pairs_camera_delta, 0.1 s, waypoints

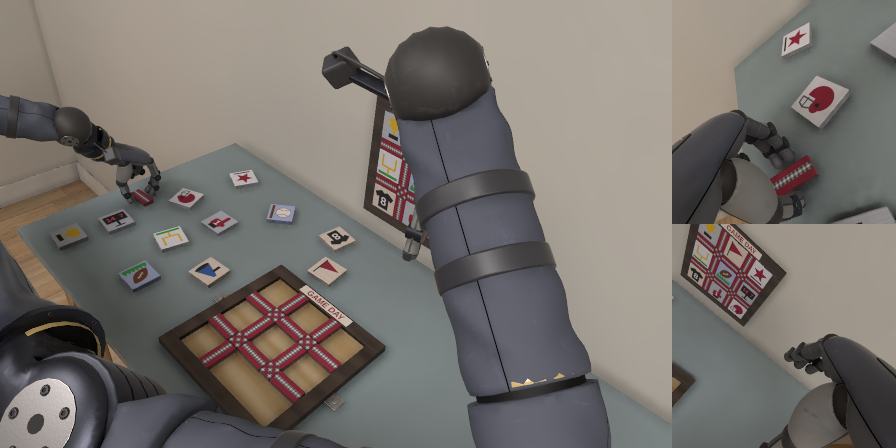R 113 -1 566, -7 78 62, 64 -44 63, 96, tips 15 -12 123, 21 106 124, 4 106 125, -13 107 122, -28 104 102. L -430 -68 1169, -7 78 62, -65 43 -62, 31, tips 15 -23 125, 23 -70 125, 7 -70 126, -10 -40 66, -21 -39 59. Camera 721, 7 -78 -62

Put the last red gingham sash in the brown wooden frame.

R: position x=-1 y=+1 z=+0 rotation rx=+0.0 ry=+0.2 rz=+0.1 thumb thumb_x=+0 thumb_y=+0 thumb_z=+0 | L: position x=+0 y=+2 z=+3 rotation rx=+0.1 ry=+0.1 rz=+0.0 grip=-16 thumb thumb_x=+0 thumb_y=-8 thumb_z=+0 index index_x=+0 index_y=+8 index_z=+0 middle middle_x=+0 middle_y=+10 middle_z=+0 ring ring_x=+0 ring_y=+0 ring_z=-1 little little_x=+0 little_y=+0 little_z=+0
